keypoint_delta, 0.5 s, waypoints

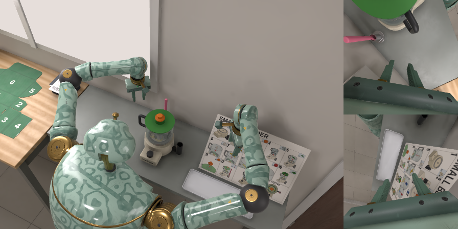R 308 1038 662, 0 100 0, -10 0 99, 60. L -104 1115 979, 1 100 -1, -96 0 -27, 36. Base. Camera 1318, 4 78 62, 100 -5 0

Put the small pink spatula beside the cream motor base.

R499500500500501500501500500 L499500499501500501501499501 B504496489
